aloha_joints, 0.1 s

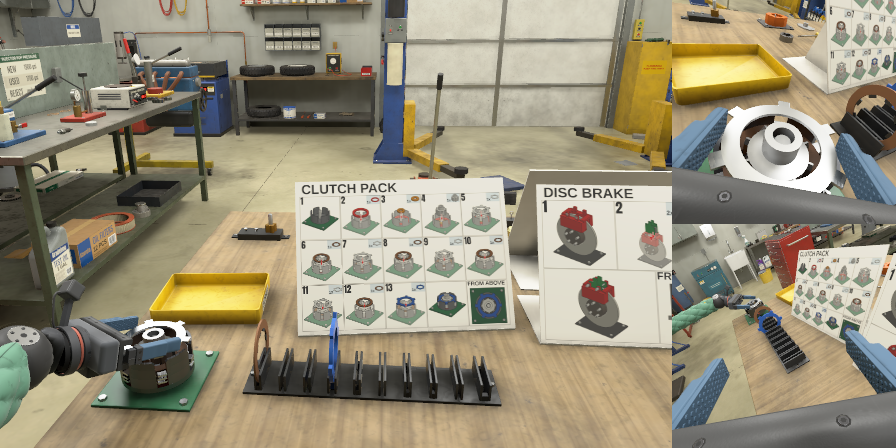R joints 61 57 -34 121 -76 48 -2, 702 -168 1122, 39 89 -22, 90 -42 -14, 110. L joints 47 82 -47 85 -33 39 -69, 827 680 891, 76 -58 -29, -61 -79 -1, 102. Torso joints 462. Base. Camera 61 390 1359, 94 -2 -35, -2 -100 -1
[0.828, 1.430, -0.823, 1.490, -0.567, 0.689, -1.206, 0.93, 1.072, 0.990, -0.594, 2.115, -1.326, 0.835, -0.037, 1.00, 0.462, 0.000, 0.000, 0.000]

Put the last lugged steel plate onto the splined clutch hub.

[0.821, 1.431, -0.822, 1.491, -0.560, 0.686, -1.215, 0.84, 1.072, 0.990, -0.594, 2.115, -1.326, 0.835, -0.037, 1.00, 0.462, 0.000, 0.000, 0.000]
